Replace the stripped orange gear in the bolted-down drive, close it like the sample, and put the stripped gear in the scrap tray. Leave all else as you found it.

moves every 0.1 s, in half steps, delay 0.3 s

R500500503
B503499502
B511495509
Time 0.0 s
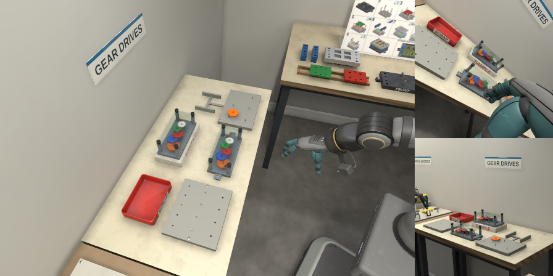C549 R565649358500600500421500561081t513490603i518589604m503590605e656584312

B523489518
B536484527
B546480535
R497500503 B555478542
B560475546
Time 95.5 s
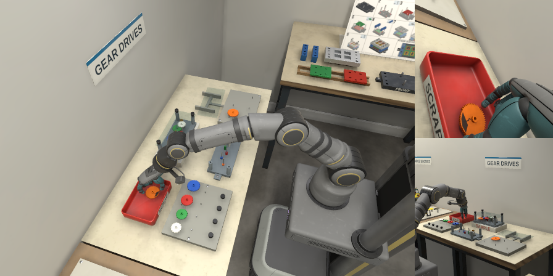C549 R454691361500600500402500478035t512507604i512572606m505537555e556631375

R562432568500514500500
R575428580500514500500m500500501
R584426591501514499500
R588428596501516499500
R589436598501516499500
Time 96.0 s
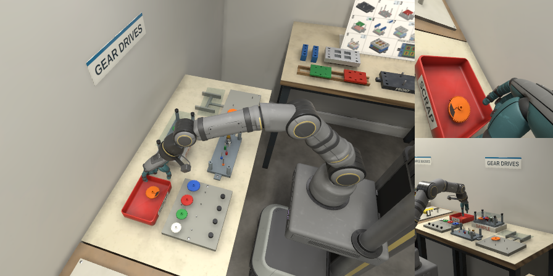C549 R460681367499600500401499485041t513502604i512576606m505537562e563623376

R589446601499516499500
R590464605499514499500
R592480610499514499500
R592496613501514499500
R590508614501514499500
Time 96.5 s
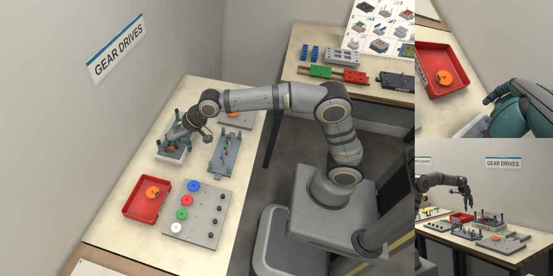C549 R477667386499600500400499496041t513502604i512576606m505537562e580612379

R589520615501514499500
R587532614500514500500
R585540614500514500500
R582546614499514499500
R579548614500514497500
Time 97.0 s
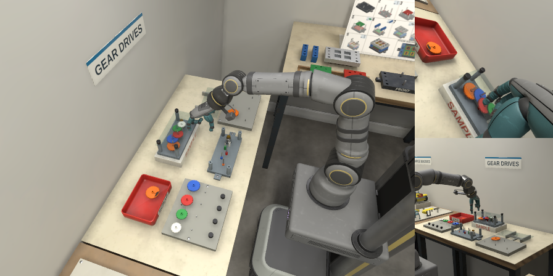C549 R495666408499600500400499505041t513502604i512576606m505537562e593608379

R578550616500516497500
R576550614500516500500
R573550612500516500500
R566548602500514500500
R554544588501514499500
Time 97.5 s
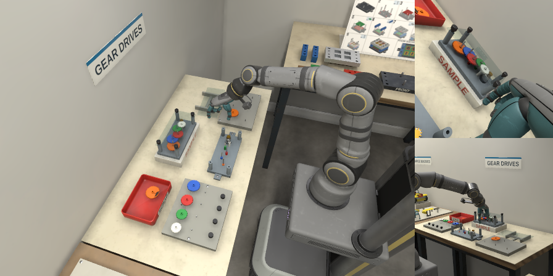C549 R512675431500600500401500515041t513502604i512576606m505537562e596607381

R543538568501514499500
R529530550501514499500
R516522529500510500500
hold
R502504504
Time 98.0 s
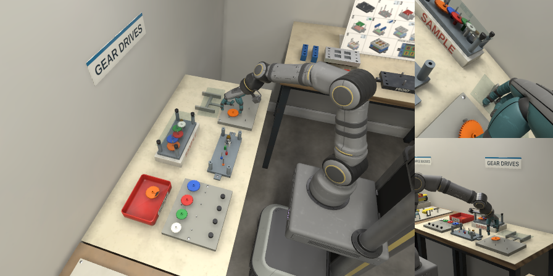C549 R524684450500600500403500525041t513502604i512576606m505537562e594609388

hold
hold
R499510499
R499520499
R497526500
R497522500500502500500
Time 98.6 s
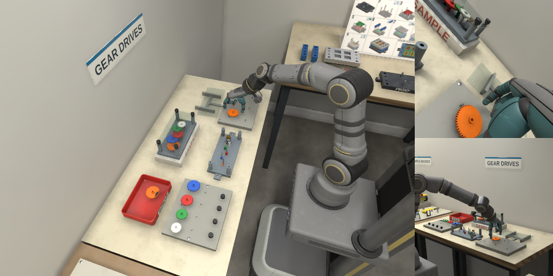C549 R526687454500600500404500529041t513502604i512576606m505537562e594610390

R497514500
hold
hold
hold
hold
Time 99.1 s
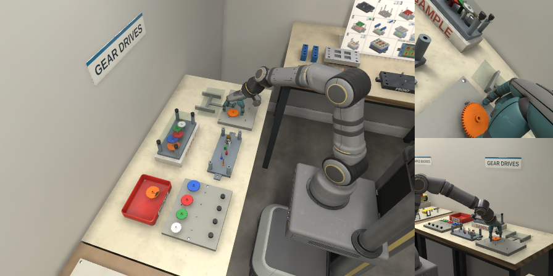C549 R526691454500600500405500530041t513502604i512576606m505537562e593610391

Rt500505500i500496500
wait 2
Rt500504500i500496500
hold
Rt500504500i500496500
Rt500504500i500496500
Rt500504500i500496500
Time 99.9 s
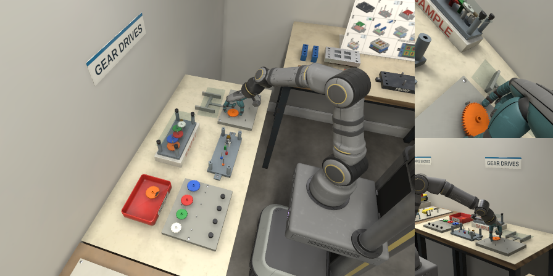C549 R526691454500600500405500530034t513507604i512572606m505537562e593610391

Rt500504500i500495500
Rt501500500i500498500
Rt501505499i501494499
Rt501512499i501488498m500500497
Rt501517497i502484497
